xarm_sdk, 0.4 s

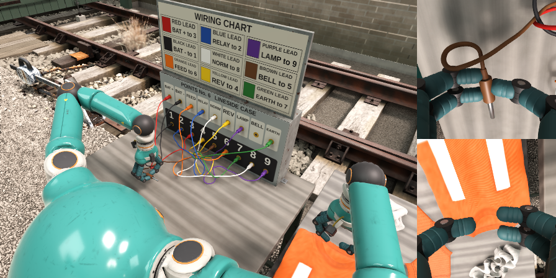R 394 -448 1034, -1 0 -100, 18 98 0, 21, tips 0 -20 129, 12 18 131, -12 19 130. L 329 201 916, -5 1 -100, 99 -15 -5, 6, tips 0 12 128, 12 -12 130, -12 -10 130. Base. Camera -148 -446 1705, 63 48 -62, 61 -79 1
right.set_servo_cartesian([394.4, -448.4, 1034.4, -179.8, -0.3, 169.6])
right.set_gripper_position(144)
right.move_thumb(0.0, -19.8, 129.5)
right.move_index(11.5, 18.3, 130.5)
right.move_middle(-11.5, 18.9, 130.4)
left.set_servo_cartesian([329.4, 200.8, 916.0, -177.2, -0.3, 81.6])
left.set_gripper_position(39)
left.move_thumb(0.0, 12.3, 128.2)
left.move_index(11.5, -11.7, 129.8)
left.move_middle(-11.5, -9.6, 130.2)
base.move(0.0, 0.0, 0.0)

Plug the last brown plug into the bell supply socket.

right.set_servo_cartesian([394.6, -448.7, 1034.3, -179.8, -0.3, 169.6])
right.set_gripper_position(143)
right.move_thumb(0.0, -20.2, 130.1)
right.move_index(11.5, 19.0, 130.6)
right.move_middle(-11.5, 19.4, 130.6)
left.set_servo_cartesian([349.7, 115.6, 953.6, -175.0, -0.6, 103.2])
left.set_gripper_position(0)
left.move_thumb(0.0, -10.6, 110.3)
left.move_index(11.5, 9.2, 116.9)
left.move_middle(-11.5, 11.3, 116.3)
base.move(0.1, 0.0, 0.0)
